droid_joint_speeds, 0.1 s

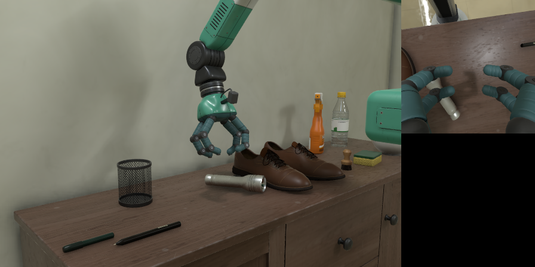R joints -12 59 84 10 58 -78, 522 136 112, -36 7 -93, 13 99 2, 44, tips 18 -30 131, 18 30 130, -18 30 130, -18 -30 130. Torso joints 905. Camera -152 763 329, 76 -62 -17, -64 -77 -1

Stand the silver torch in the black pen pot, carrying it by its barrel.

[0.12, 0.36, -0.61, -0.33, 0.20, -0.62, 0.65, 0.000, 0.000, 0.000, 0.000, 0.000, 0.000, 0.000, 0.000, 0.000, 0.000, 0.000, 0.000, 0.000]
